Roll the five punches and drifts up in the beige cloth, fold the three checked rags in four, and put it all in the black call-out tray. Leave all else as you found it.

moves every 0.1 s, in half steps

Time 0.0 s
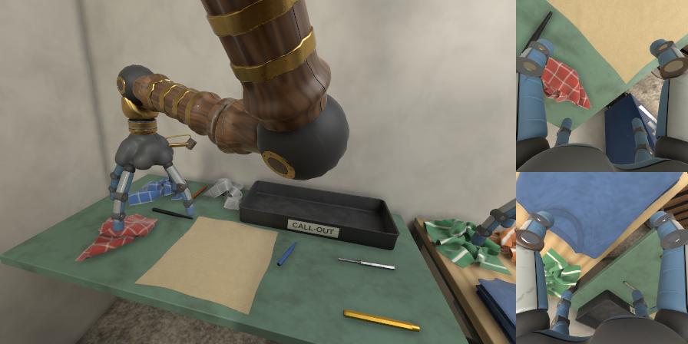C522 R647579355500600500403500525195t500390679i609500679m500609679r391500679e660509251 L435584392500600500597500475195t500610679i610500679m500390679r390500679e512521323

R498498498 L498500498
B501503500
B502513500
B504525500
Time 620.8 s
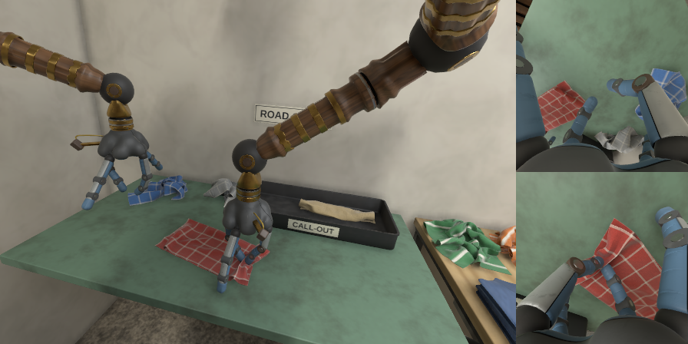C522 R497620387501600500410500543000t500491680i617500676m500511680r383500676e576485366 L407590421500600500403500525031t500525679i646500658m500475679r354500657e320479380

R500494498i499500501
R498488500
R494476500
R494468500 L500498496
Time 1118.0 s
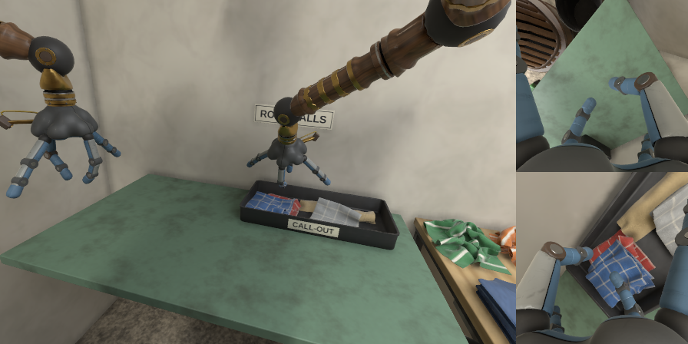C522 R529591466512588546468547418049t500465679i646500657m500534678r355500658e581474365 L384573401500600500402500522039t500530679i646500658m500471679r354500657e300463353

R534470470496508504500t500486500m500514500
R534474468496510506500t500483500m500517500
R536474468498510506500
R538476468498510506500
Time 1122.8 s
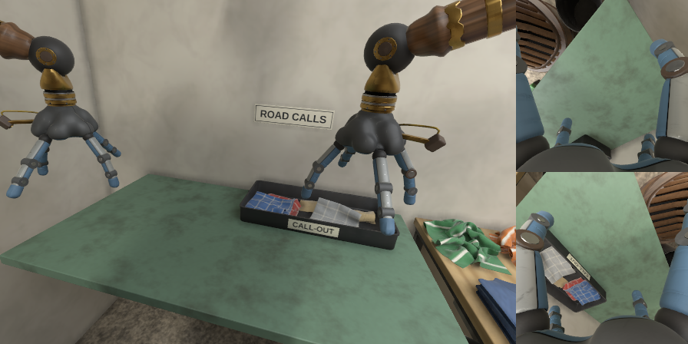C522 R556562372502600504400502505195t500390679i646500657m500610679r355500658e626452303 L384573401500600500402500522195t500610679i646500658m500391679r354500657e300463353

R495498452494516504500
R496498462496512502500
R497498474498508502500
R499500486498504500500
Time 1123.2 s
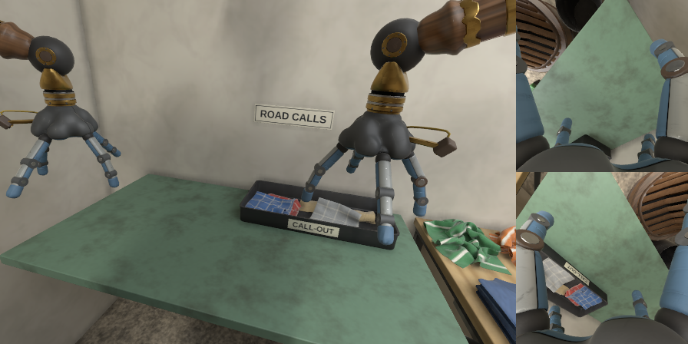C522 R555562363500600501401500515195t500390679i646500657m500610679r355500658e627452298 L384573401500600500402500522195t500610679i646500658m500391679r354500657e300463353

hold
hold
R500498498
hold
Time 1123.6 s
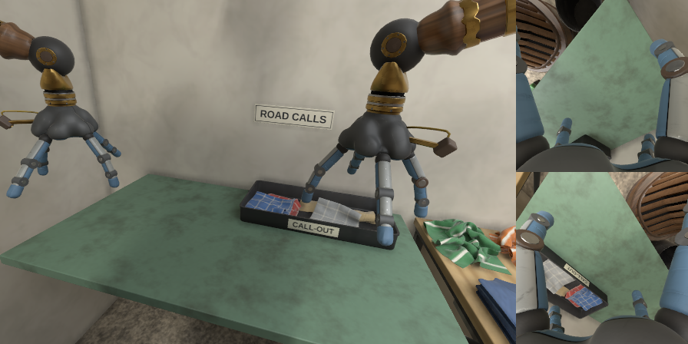C522 R555562362500600500401500516195t500390679i646500657m500610679r355500658e627452298 L384573401500600500402500522195t500610679i646500658m500391679r354500657e300463353

L500498496
hold
hold
hold
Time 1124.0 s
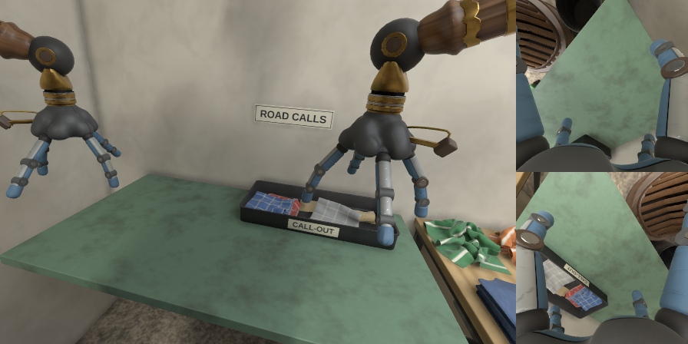C522 R555562362500600500401500516195t500390679i646500657m500610679r355500658e627452298 L384573401500600500402500522195t500610679i646500658m500391679r354500657e300463353

hold
hold
hold
hold
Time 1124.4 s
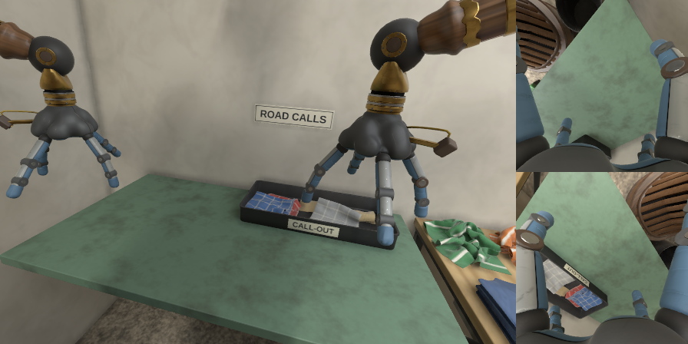C522 R555562362500600500401500516195t500390679i646500657m500610679r355500658e627452298 L384573401500600500402500522195t500610679i646500658m500391679r354500657e300463353

done
